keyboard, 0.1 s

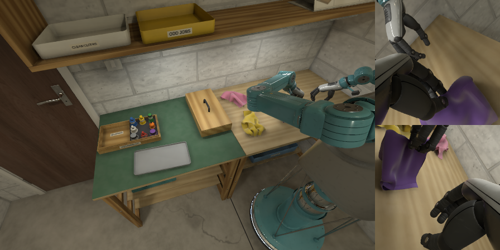R 748 707 787, 0 100 0, -82 0 57, 30, tips 15 24 124, 21 69 125, 4 69 125. L 571 698 751, 1 100 0, -97 1 -24, 0, tips 16 -44 122, 22 -58 125, 5 -56 123. Base. Camera 1609, -4 75 66, 100 6 0

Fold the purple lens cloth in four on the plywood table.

L> a1 r9
